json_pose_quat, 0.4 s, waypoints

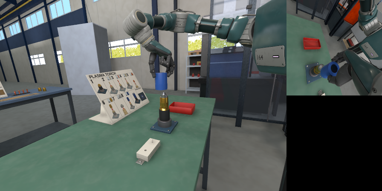R 450 -60 1118, 0 2 -100, -89 -46 -1, 45, tips 15 16 124, 24 76 125, 6 76 125, -10 43 56, -22 42 51. Base. Camera 395 531 1176, 22 -94 -24, -97 -21 -6
{"arm": {"position": [0.450, -0.060, 1.118], "rotation": [0.008, -0.854, 0.520, 0.003], "gripper": 0.045, "thumb": [0.015, 0.016, 0.124], "index": [0.024, 0.076, 0.125], "middle": [0.006, 0.076, 0.125], "ring": [-0.010, 0.043, 0.056], "little": [-0.022, 0.042, 0.051]}, "base": [0.000, 0.000, 0.000]}

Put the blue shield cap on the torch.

{"arm": {"position": [0.442, -0.084, 1.117], "rotation": [0.005, -0.853, 0.521, 0.004], "gripper": 0.030, "thumb": [0.017, 0.040, 0.119], "index": [0.022, 0.064, 0.123], "middle": [0.006, 0.065, 0.122], "little": [-0.021, 0.041, 0.051]}}
